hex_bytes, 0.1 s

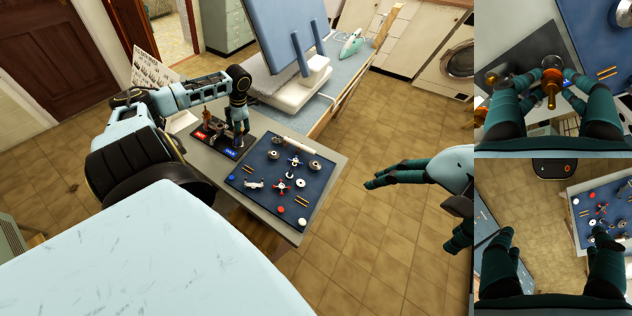R 301 302 120, 0 100 0, -59 0 81, 112, tips 19 -66 131, 19 66 131, -19 66 131, -19 -66 131. L 3 533 534, 0 100 0, 41 0 -91, 28, tips 19 22 131, 19 -22 131, -19 -22 131, -19 22 131. Base. Head 54 53. Camera 634, 0 81 59, 100 0 0

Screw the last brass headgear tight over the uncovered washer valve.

8008008008008008000008008008008008008008008008008008008008007FA8037F57FB7FEC08800800800800800800800800800800800800800800800800800
